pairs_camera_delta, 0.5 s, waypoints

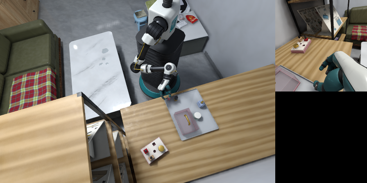R 225 42 1083, 39 86 33, -89 44 -11, 18, tips 15 23 124, 15 70 126, 6 43 75, -10 40 66, -22 39 60. Base. Camera 1141, -10 -43 -90

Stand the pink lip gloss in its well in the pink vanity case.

position x=-8 y=-44 z=+18 rotation rx=-1.1 ry=+1.6 rz=+2.3 grip=-1 thumb thumb_x=+0 thumb_y=+0 thumb_z=+0 index index_x=+0 index_y=-1 index_z=+0 middle middle_x=+0 middle_y=+1 middle_z=+0 ring ring_x=+0 ring_y=+0 ring_z=+0 little little_x=+0 little_y=+0 little_z=+0 | base forward=+0 left=+0 turn_left=+0.0
